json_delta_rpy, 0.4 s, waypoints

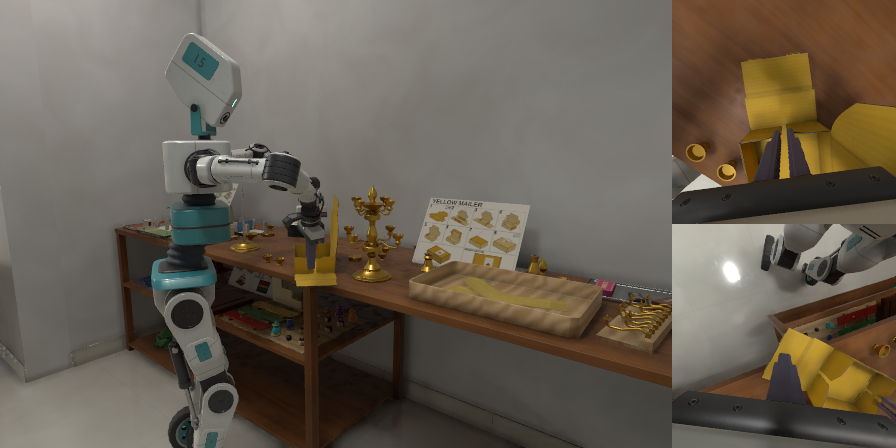R 385 -189 81, 9 29 -95, -8 96 28, 0. L 511 180 72, 1 0 -100, 96 -26 1, 12. Base. Camera -58 -1588 483, 35 92 -17, 93 -36 0

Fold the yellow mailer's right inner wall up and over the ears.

{"right": {"position": {"x": 4.8, "y": -23.1, "z": -47.6}, "rotation": {"roll": 3.5, "pitch": 2.2, "yaw": -15.7}}, "left": {"position": {"x": -1.5, "y": 1.3, "z": -12.0}, "rotation": {"roll": -0.1, "pitch": 0.6, "yaw": -0.2}, "grip": 0.12}}
